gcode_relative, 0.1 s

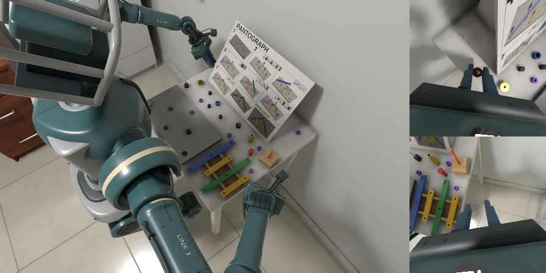R 345 -367 117, 46 20 -86, 42 -91 1, 31. L 578 256 59, 30 -40 -86, -81 -58 -1, 21. Base. Camera 59 -480 928, 26 43 -87, 82 -57 -4

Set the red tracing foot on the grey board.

T2 G91 G1 X-27.0 Y-7.3 Z2.6 A0.4 B0.3 C-7.1 S16.9
